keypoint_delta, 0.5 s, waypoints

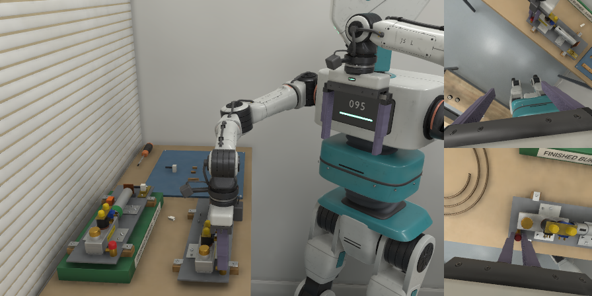R 0 615 800, -1 100 -1, 8 1 100, 19. L 304 340 893, 0 100 0, -65 0 76, 128. Base. Camera 664, 0 37 93, 100 0 0

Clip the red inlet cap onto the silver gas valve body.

R499516500503500518500499481 L498500498501501501501501501 B500500500
